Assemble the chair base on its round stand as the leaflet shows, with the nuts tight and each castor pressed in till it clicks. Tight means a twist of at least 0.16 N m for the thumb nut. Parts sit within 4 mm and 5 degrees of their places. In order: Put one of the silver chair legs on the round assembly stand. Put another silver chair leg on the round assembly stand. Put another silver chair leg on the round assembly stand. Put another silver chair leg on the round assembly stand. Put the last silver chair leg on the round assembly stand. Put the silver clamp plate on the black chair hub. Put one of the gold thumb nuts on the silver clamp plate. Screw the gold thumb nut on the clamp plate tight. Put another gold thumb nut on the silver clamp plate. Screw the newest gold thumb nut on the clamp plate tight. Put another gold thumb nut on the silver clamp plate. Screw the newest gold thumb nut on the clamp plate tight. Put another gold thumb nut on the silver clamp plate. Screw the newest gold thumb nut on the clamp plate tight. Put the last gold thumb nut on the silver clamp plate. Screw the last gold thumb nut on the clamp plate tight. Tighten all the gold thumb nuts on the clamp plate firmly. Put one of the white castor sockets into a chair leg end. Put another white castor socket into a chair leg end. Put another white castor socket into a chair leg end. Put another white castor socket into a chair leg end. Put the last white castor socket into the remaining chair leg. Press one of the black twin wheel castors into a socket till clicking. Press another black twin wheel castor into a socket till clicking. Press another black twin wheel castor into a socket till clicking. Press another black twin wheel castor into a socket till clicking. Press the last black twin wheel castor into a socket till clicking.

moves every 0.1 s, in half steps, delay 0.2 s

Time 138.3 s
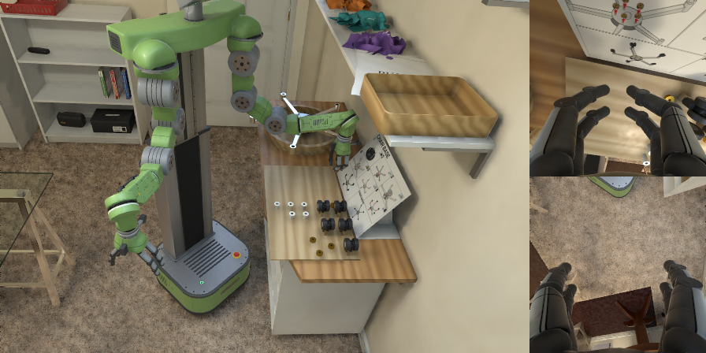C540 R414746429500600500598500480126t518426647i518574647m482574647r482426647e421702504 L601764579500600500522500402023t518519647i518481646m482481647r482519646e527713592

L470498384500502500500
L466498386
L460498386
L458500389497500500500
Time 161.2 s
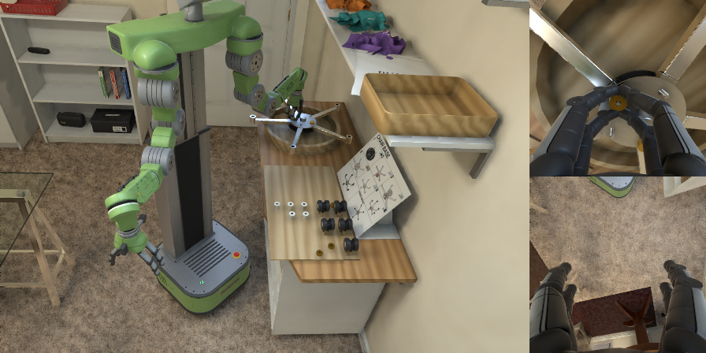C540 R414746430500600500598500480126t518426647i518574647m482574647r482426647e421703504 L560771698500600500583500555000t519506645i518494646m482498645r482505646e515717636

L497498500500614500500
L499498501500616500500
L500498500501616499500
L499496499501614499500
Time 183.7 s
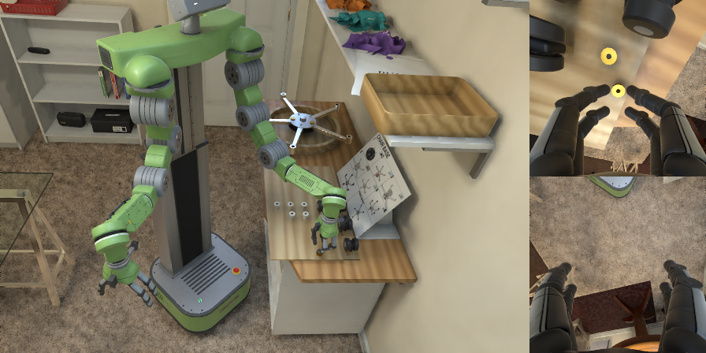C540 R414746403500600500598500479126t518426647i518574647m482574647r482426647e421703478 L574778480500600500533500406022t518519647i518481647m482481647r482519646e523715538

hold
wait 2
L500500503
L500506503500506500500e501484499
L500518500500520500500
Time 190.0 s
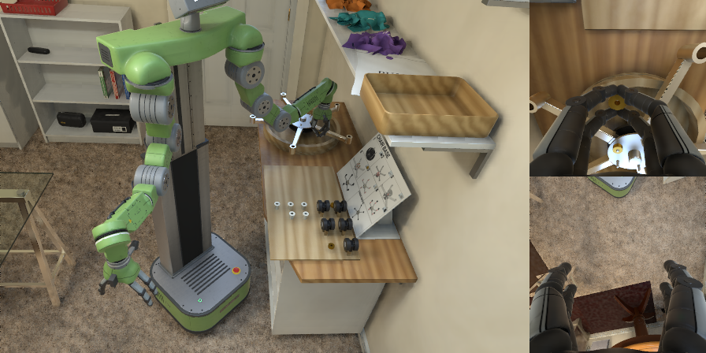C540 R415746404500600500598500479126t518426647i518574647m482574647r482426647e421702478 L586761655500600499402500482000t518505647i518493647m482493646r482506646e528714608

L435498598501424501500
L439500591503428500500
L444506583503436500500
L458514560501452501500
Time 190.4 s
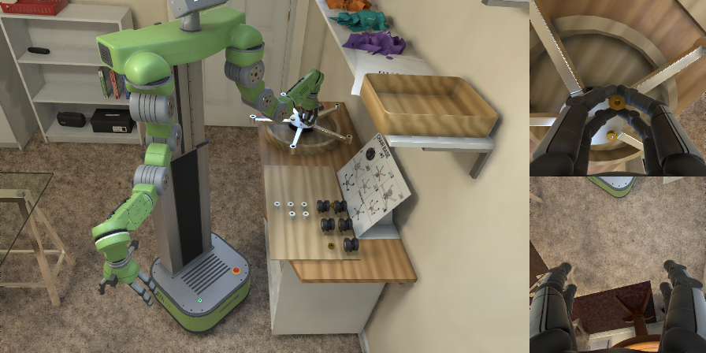C540 R415746404500600500598500479126t518426647i518574647m482574647r482426647e421702478 L572761677500600499428499430000t518505647i518493647m482493646r482506646e525710619

L475520534500470500500
L489516514501488499500
L496506504
L500498500503500500500
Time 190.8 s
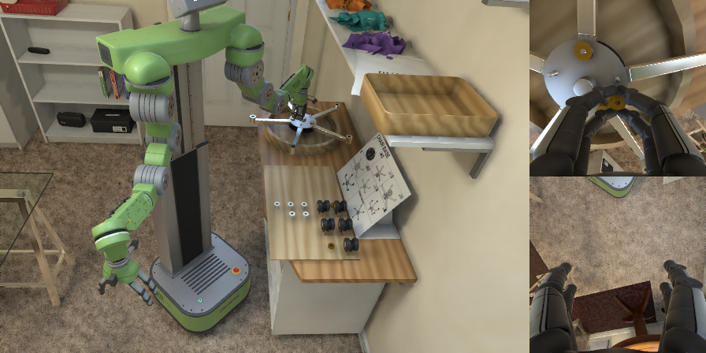C540 R414746404500600500598500479126t518426647i518574647m482574647r482426647e421702478 L565765688500600498454499411000t518505647i518493647m482493646r482506646e523707625

hold
L499498499
hold
hold
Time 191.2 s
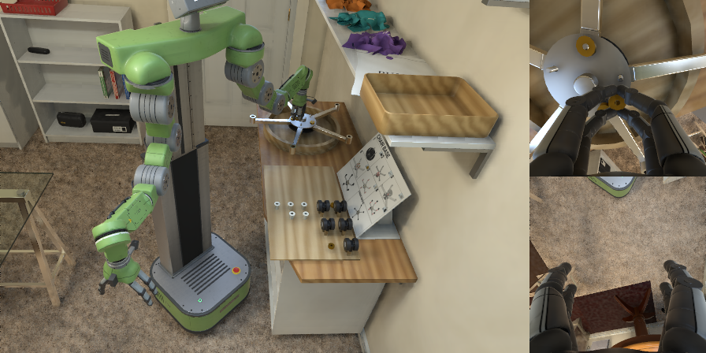C540 R415746404500600500598500479126t518426647i518574647m482574647r482426647e421702478 L565765689500600500454500411000t518505647i518493647m482493646r482506646e523707624

L506500494500486500500
L515500487500472500500
L520502483500464500500
L521502484500462500500
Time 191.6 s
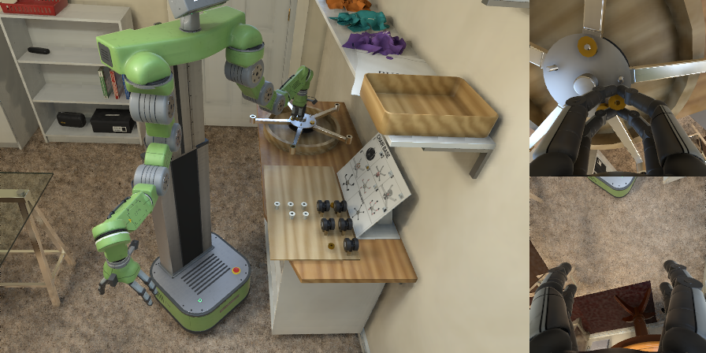C540 R414746404500600500598500479126t518426647i518574647m482574647r482426647e421702478 L566765688500600500463500407000t518505647i518493647m482493646r482506646e524707624

L517506486500468500500
L511512491500478500500
L506516494500488500500
L500514497
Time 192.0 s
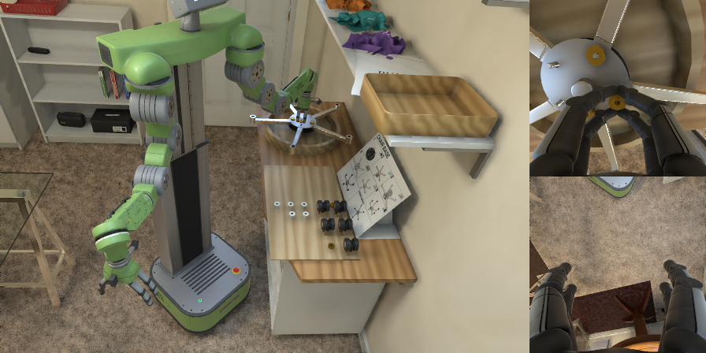C540 R415746404500600500598500479126t518426647i518574647m482574647r482426647e421702478 L570767685500600500486500401000t518505647i518493647m482493646r482506646e525707623

L499510499
hold
hold
hold
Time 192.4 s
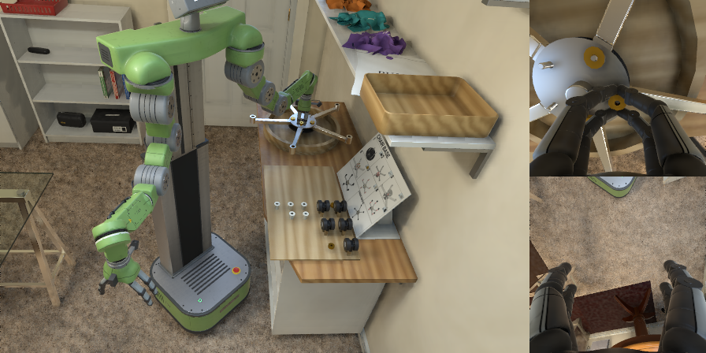C540 R415746404500600500598500479126t518426647i518574647m482574647r482426647e421702478 L571770685500600500488500401000t518505647i518493647m482493646r482506646e526707622

Lt500496498i500506498m500504498r500496498
L497500500t500494497i500508496m500506497r500494497
L497504500t500493497i500510496m500508497r500492497
L499506499500502500500i500511495m500508496r500492496
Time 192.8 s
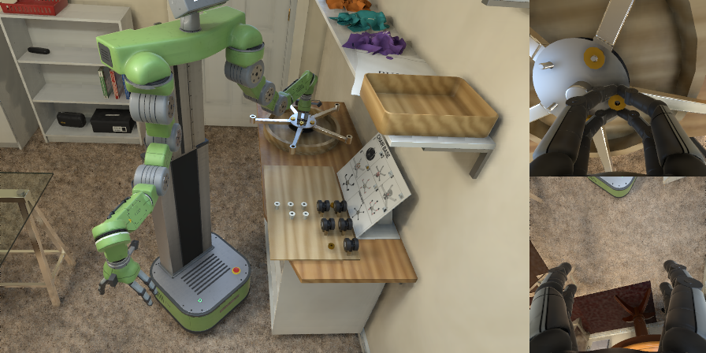C540 R415746404500600500598500479126t518426647i518574647m482574647r482426647e421702478 L571770685500600500488500401000t519505647i518493647m482493646r482506646e526707622

L499504499
L499500499501508499500t500492496i500511495m500506497r500493497
L500500500500546500500i500513495m500507497r500492497
L500500500500586500500t499495498i500508497m500505498r500494498
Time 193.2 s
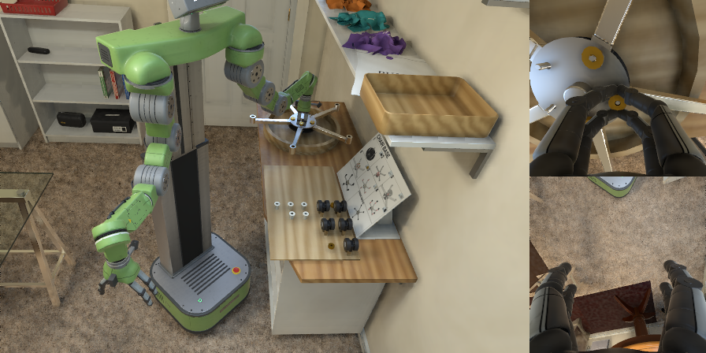C540 R414746404500600500598500479126t518426647i518574647m482574647r482426647e421702478 L571771685500600500485500401000t519502646i518495646m482497644r482503645e525708622

L499500499500606500500t499495498i500509496r500493497
L499500499500608500500t499494497i500510495m500506497r500491496
L499500499500608500500t499493496i500512494m500508496r500490495
L499500499499610499500
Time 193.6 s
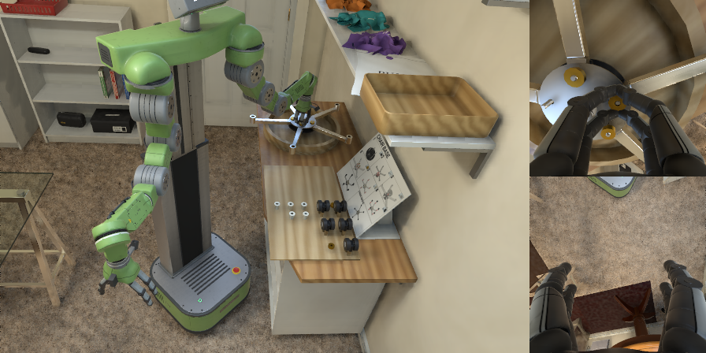C540 R414746404500600500598500479126t518426647i518574647m482574647r482426647e421702478 L571771685500600500423500436000t519501646i518495646m482497645r482504646e525708622

L499500499499610499500
L499500499500608500500r500489495
L499498499500608500500
L499498499500610500500
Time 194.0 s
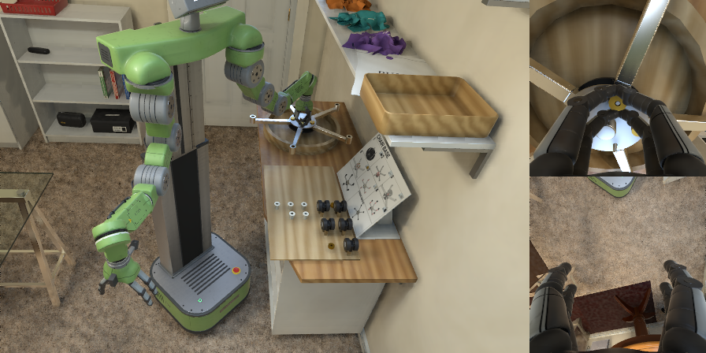C540 R414746404500600500598500479126t518426647i518574647m482574647r482426647e421702478 L571771685500600500401500513000t519501645i518495646m482497644r482504646e525707622

L499500499500608500500
L499498499500608500500
L499498499500610500500
L499500499500610500500
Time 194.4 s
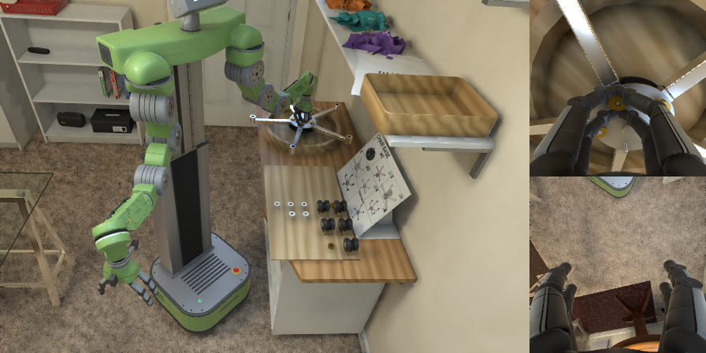C540 R415746404500600500598500479126t518426647i518574647m482574647r482426647e421702478 L571771685500600500442500581000t519501645i518495646m482497644r482505646e525707622

L499498499501608499500
L499498499501608499500
L497498500500608500500
Re500498500 L499498499500610500500e501504501
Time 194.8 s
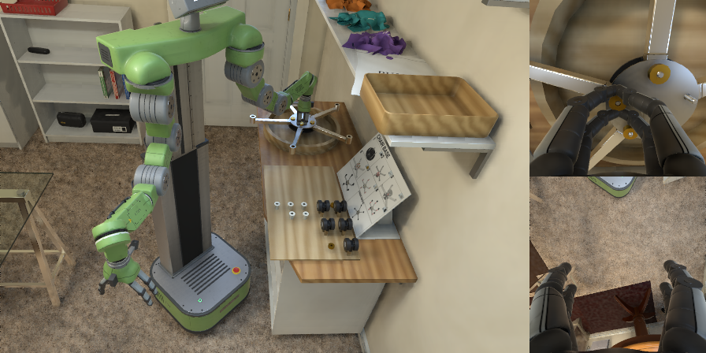C540 R414746404500600500598500479126t518426647i518574647m482574647r482426647e421702478 L571771685500600500520500598000t519501645i518495646m482498644r482505646e525707622

L499498499500610500500
L499498499500608500500
L499498499500608500500
L499498499501608499500
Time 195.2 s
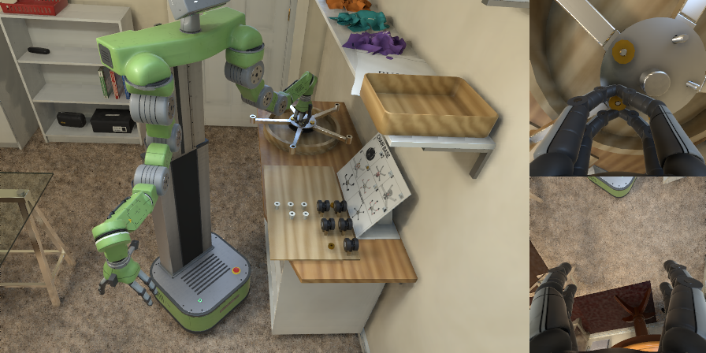C540 R415746404500600500598500479126t518426647i518574647m482574647r482426647e421702478 L571771685500600500590500543000t519501645i518495646m482497644r482505646e526707622

L499498499501610499500
L497498500500610500500
L497498500500608500500
L499498499500608500500
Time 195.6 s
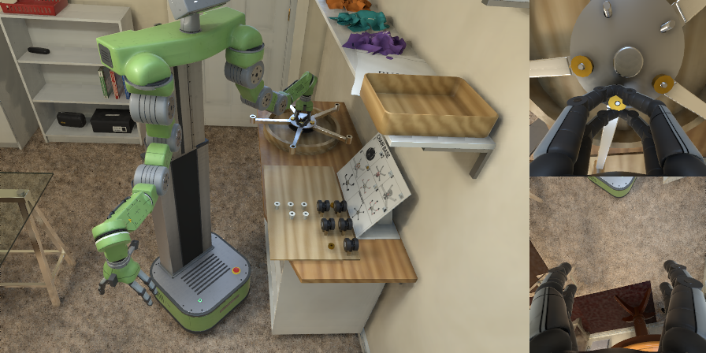C540 R415746404500600500598500479126t518426647i518574647m482574647r482426647e421702478 L571771685500600500596500472000t519501645i518495646m482497644r482505646e525706622

L499498499500608500500
L497498500499602499500
L497498500499564499500
L499498499500522500500
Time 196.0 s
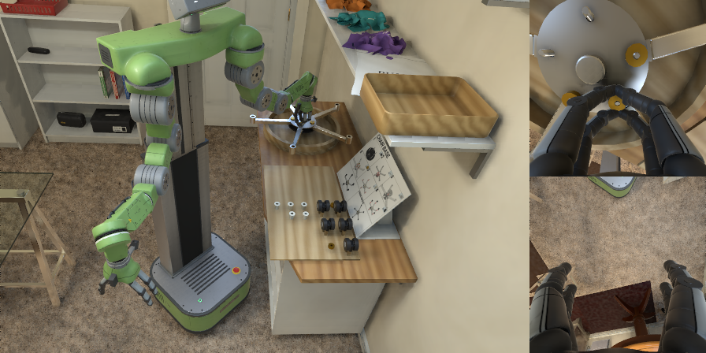C540 R415746404500600500598500479126t518426647i518574647m482574647r482426647e421702478 L571771685500600499542500409000t519501645i518495646m482497644r482505646e526705622

hold
hold
L497498500500508500500t499495498i500511495m500506497r500492496
L497496500500514500500t499499499i500507497m500503499r500495497
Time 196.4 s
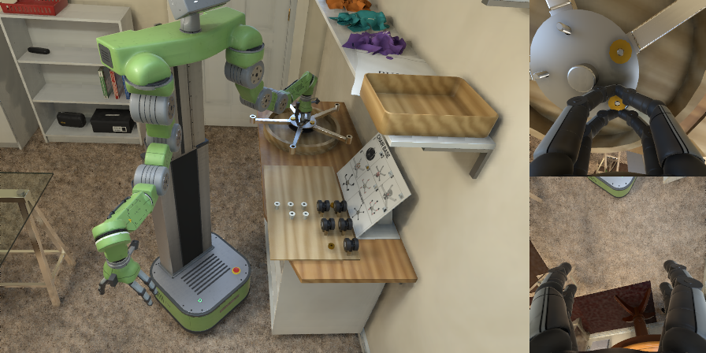C540 R415746404500600500598500479126t518426647i518574647m482574647r482426647e421702478 L571771685500600500537500407000t519501645i518495646m482497644r482504646e526704622

L499494499500502500500t499506501i500499499m500496501r500502500
L499492499501482499500t499510501i500494500m500491502r500507501
L499492499501442499500t500511501i500492500m500490502r500508501
L497494500500406500500t500508501i500493501m500491502r500508501
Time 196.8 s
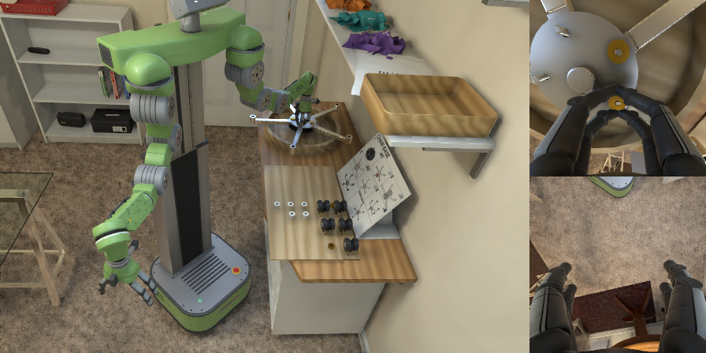C540 R415746404500600500598500479126t518426647i518574647m482574647r482426647e421702478 L571771685500600500538500408000t518506646i518493646m482494645r482506646e525705622

L497498500500390500500t500503501m500496501r500504501
L499500499500386500500i500499500m500499500r500501500
L500500500500386500500t500499500m500501500
L500498500500386500500i500501500
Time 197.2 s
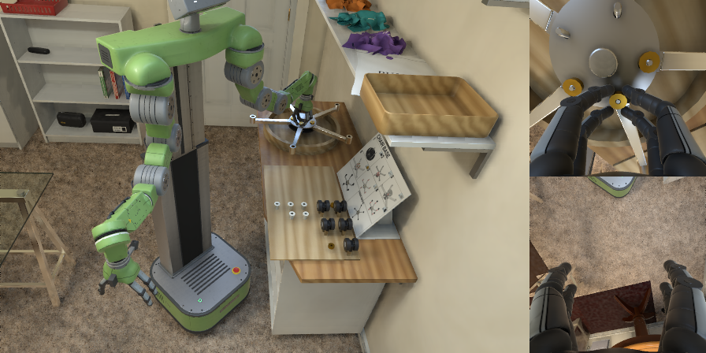C540 R414746404500600500598500479126t518426647i518574647m482574647r482426647e421702478 L570770685500600500592500461010t518513647i518487647m482487647r482513647e525706622

L500496500500386500500
L499498499500386500500
L499498499500384500500
L499500499500386500500
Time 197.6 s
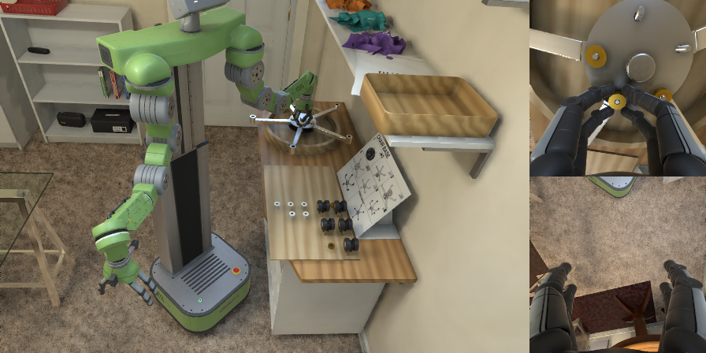C540 R415746404500600500598500479126t518426647i518574647m482574647r482426647e421702478 L571770685500600500584500554009t518512647i518488647m482488647r482512647e525706622

L497498500500386500500
L497498500500386500500
L497498500500386500500
L499500499499386501500
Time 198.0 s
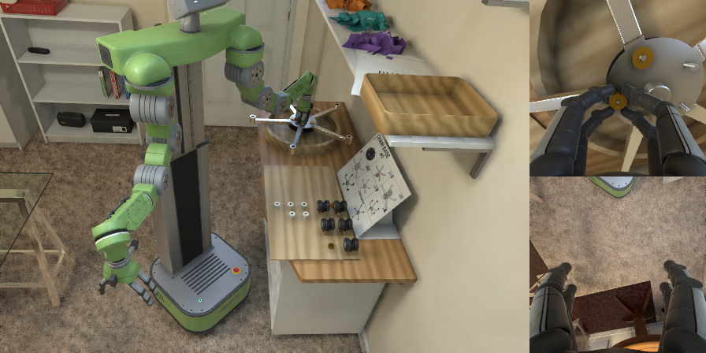C540 R415746404500600500598500479126t518426647i518574647m482574647r482426647e421702478 L571770685500600500524500597008t518512647i518488647m482488647r482512647e525707622

L499498499500386500500
L499498499500386500500
L499500499500386500500
L499498501500386500500
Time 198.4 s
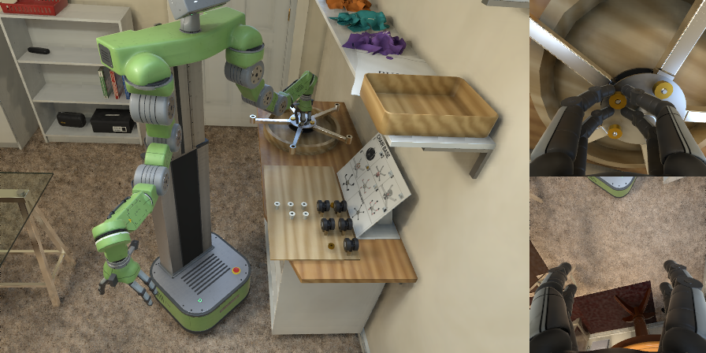C540 R415746404500600500598500479126t518426647i518574647m482574647r482426647e421702478 L571770684500600500442500581008t518512647i518488647m482488647r482512647e525707622

L497498500500386500500
L497498500500386500500
L499498499500386500500
L499498499500386500500
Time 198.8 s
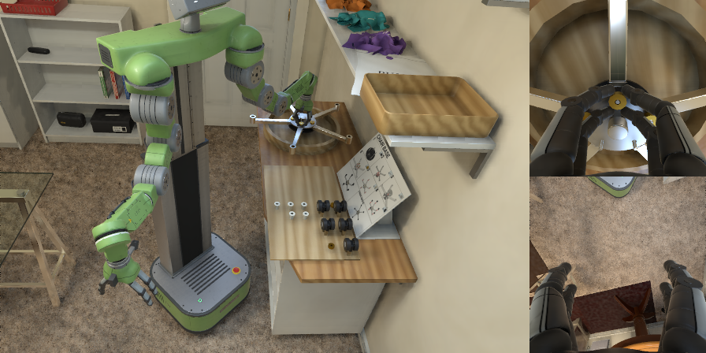C540 R415746404500600500598500479126t518426647i518574647m482574647r482426647e421702478 L571770685500600500400500508008t518512647i518488647m482488647r482512647e525708622

L499498499500386500500
L499498499500384500500
L499498499500386500500
L497498500500394500500
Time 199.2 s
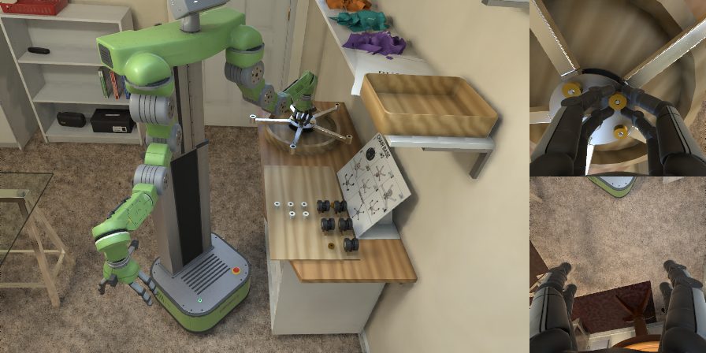C540 R415746404500600500598500479126t518426647i518574647m482574647r482426647e421702478 L571770685500600500429499429008t518512647i518488647m482488647r482512647e526708622

L497498500501434499500
L499498499501476499500
L499500499
hold
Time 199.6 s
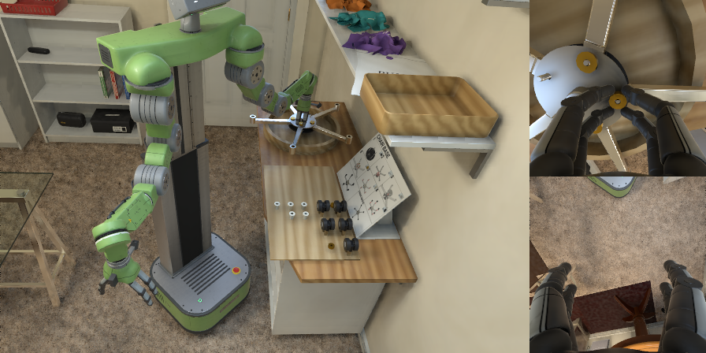C540 R415746404500600500598500479126t518426647i518574647m482574647r482426647e421702478 L570770685500600500473500404008t518512647i518488647m482488647r482512647e525708622

L499500499500500500500t500497500i500503500m500503500r500497500
L500502500500494500500t500495500i500505500m500505500r500495500
L500506500500486500500t500495500i500505500m500506500r500495500
L497504500500484500500t500495500i500505500m500506500r500495500
L497500500500488500500t500499499i500501499m500502499r500499499
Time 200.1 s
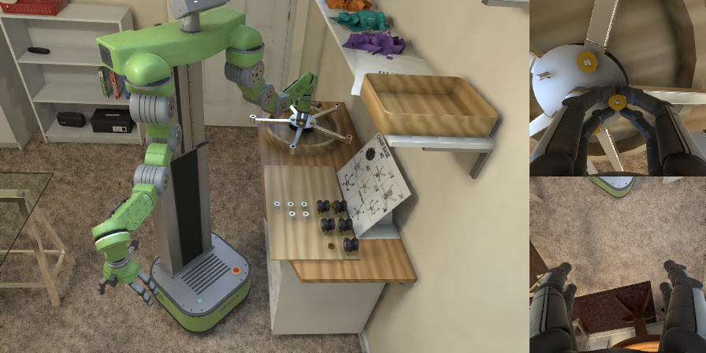C540 R415746404500600500598500479126t518426647i518574647m482574647r482426647e421702478 L571771685500600500477500403002t518509647i518491647m482490647r482510647e526708622

L499498499500490500500t500496498i500505497m500506497r500494497
Lt500494496i500509495m500509495r500491495
L499498499500510500500t500494497i500508496r500492496
L499498499500530500500i500508497r500492497
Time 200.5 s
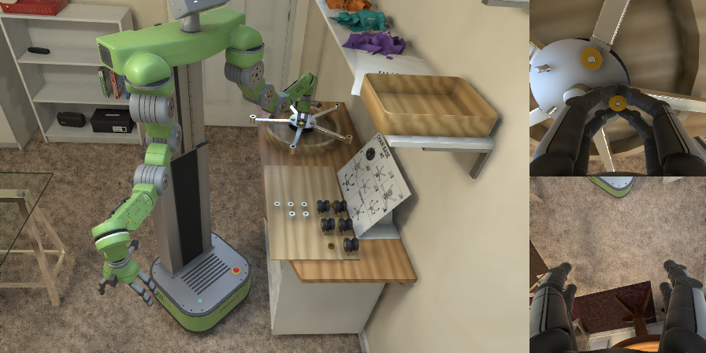C540 R415746404500600500598500479126t518426647i518574647m482574647r482426647e421702478 L571771685500600500486500401000t519507646i518493646m482493647r482507646e526708622

L499498499500566500500t500494498i500508497m500509496r500492497
L499498499500598500500t500495498r500493497
L500498500500612500500t500496498r500493497
L500496500499614499500t500496498i500508496m500508496r500492496
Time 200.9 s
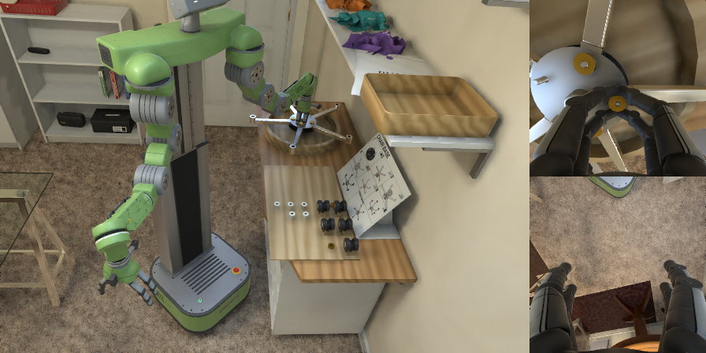C540 R415746404500600500598500479126t518426647i518574647m482574647r482426647e421702478 L571771685500600500452500412000t519504645i518496645m482496645r482504645e526708622

L499496499499614499500t499495498i500509496m500509496r500491496
L499496499501614499500i500510496r500490496
L499496499501614499500t499495498
L499496499500616500500m500509496r500489495
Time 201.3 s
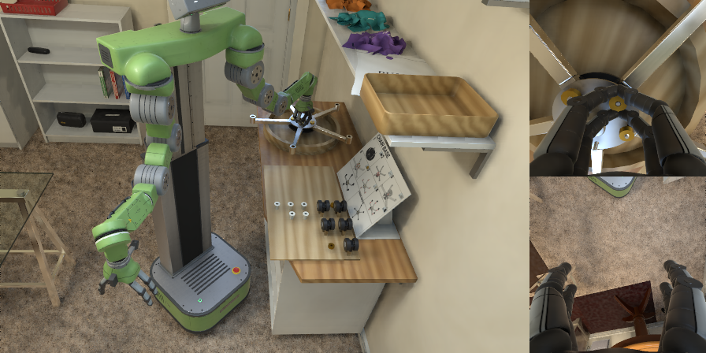C540 R415746404500600500598500479126t518426647i518574647m482574647r482426647e421702478 L571771685500600500400500490000t519503645i518497645m482498645r482505645e525708622

L497498500500616500500t500494497i500510495
L497498500500616500500
L497498500500614500500
L499498499500614500500
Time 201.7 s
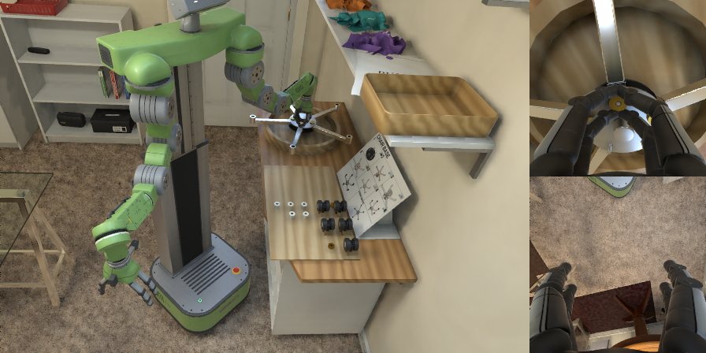C540 R415746404500600500598500479126t518426647i518574647m482574647r482426647e421702478 L571771685500600500421500562000t519503645i518496646m482498645r482505646e526707622

L499498499500614500500
L500498500500616500500e499502499
L499496501501616499500
L499496501501614499500
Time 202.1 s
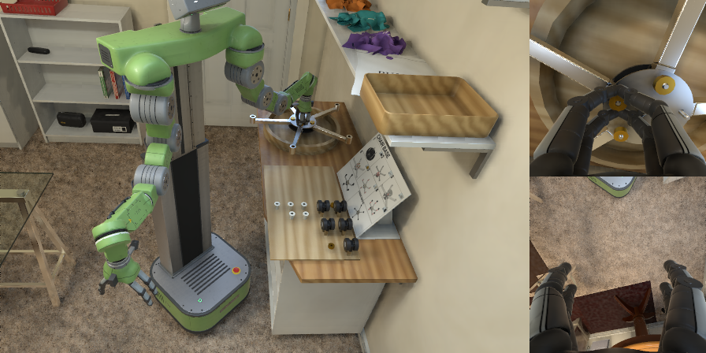C540 R415746404500600500598500479126t518426647i518574647m482574647r482426647e421702478 L571771684500600500496500600000t519503645i518496646m482498645r482505646e526706622

L500498500500614500500i500512494
L499498499500616500500r500489495
L499498499500616500500m500510495
L497498500500614500500
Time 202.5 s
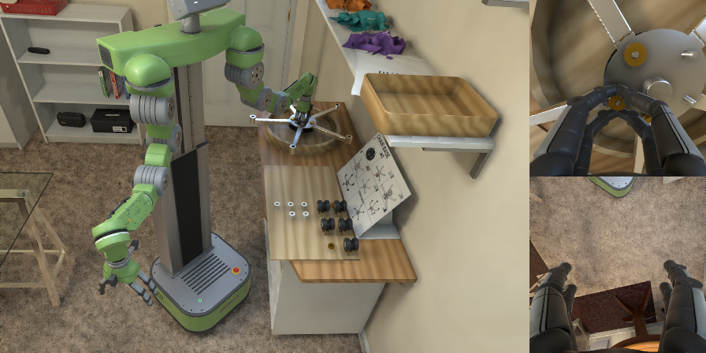C540 R415746404500600500598500479126t518426647i518574647m482574647r482426647e421702478 L571771685500600500574500568000t519502645i518495646m482498645r482504645e526706622

L500498500499614499500
L500498500499614499500
L500498500501616499500
L497498500501616499500
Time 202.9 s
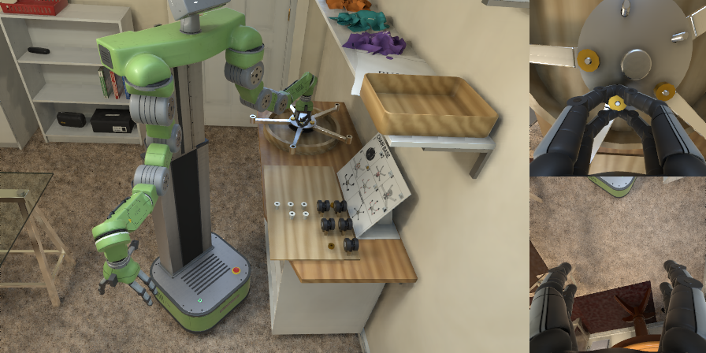C540 R414746404500600500598500479126t518426647i518574647m482574647r482426647e421702478 L571771685500600499599500488000t519502645i518494646m482498645r482504646e526705623

L500498500500614500500
L500498500500606500500
L500496500500568500500
hold
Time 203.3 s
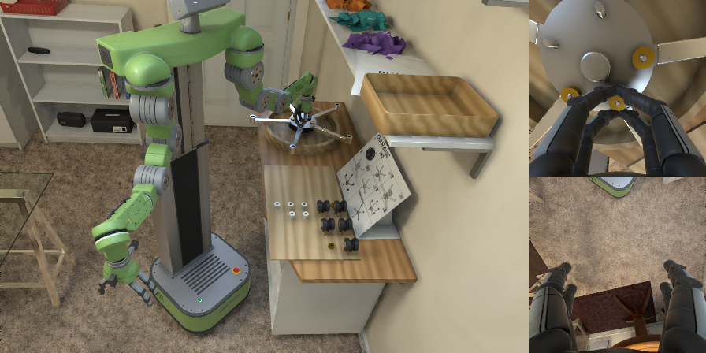C540 R414746404500600500598500479126t518426647i518574647m482574647r482426647e421702478 L571771685500600500556500417000t519503645i518495646m482498645r482505646e526703622

Lt499495498i500511495m500508496r500490495
Li500512495m500509496r500489495
L500498500500500500500t499494497i500512494m500509495r500489494
L500496500500508500500t499498499i500507496m500505497r500493496
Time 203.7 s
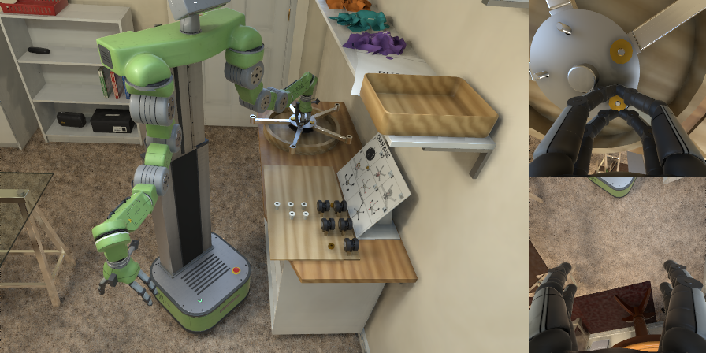C540 R414746404500600500598500479126t518426647i518574647m482574647r482426647e421702478 L571771685500600500538500407000t519502645i518495646m482498645r482505646e526703623

L499496499500512500500t500504501i500499499m500496500r500501499
L499494499501502499500t500509502i500493501m500491502r500507501
L500490500501482499500t500510502i500492501m500490502r500508501
L500492500500442500500t499508501i500493501m500490502r500507501
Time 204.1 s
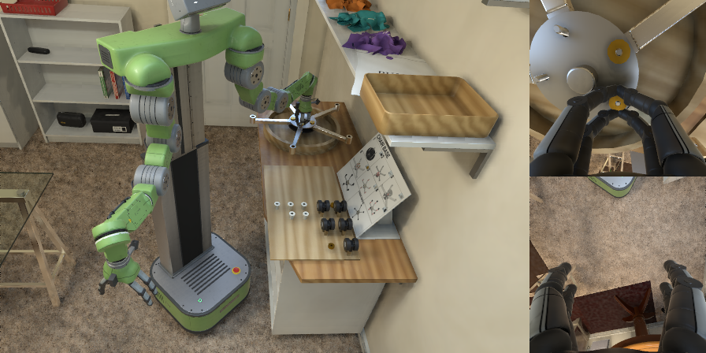C540 R415746404500600500598500479126t518426647i518574647m482574647r482426647e421702478 L571771685499600500533500406000t519504645i518495646m482497645r482505645e525703622

L499498499500406500500t500503500m500493501r500505501
L499500499500390500500t499500500i500499500m500497500
L497500500499386499500t500499500m500501500r500500501
L497498500500384500500i500501500r500499500
